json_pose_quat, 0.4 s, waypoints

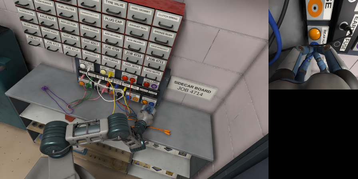R 688 -234 755, 98 -11 -15, 3 -70 71, 3, tips 0 -11 158, 12 0 159, 0 10 157, -11 0 158. Base. Camera -83 -232 1644, 70 12 -70, 30 -94 14
{"arm": {"position": [0.688, -0.234, 0.755], "rotation": [0.288, 0.712, 0.257, 0.586], "gripper": 0.003, "thumb": [0.000, -0.011, 0.158], "index": [0.012, 0.000, 0.159], "middle": [0.000, 0.010, 0.157], "ring": [-0.011, 0.000, 0.158]}, "base": [0.000, 0.000, 0.000]}

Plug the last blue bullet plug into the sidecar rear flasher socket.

{"arm": {"rotation": [0.289, 0.713, 0.257, 0.585], "gripper": 0.033, "thumb": [0.000, -0.030, 0.157], "index": [0.023, 0.000, 0.158], "middle": [0.000, 0.024, 0.157], "ring": [-0.023, 0.000, 0.157]}}
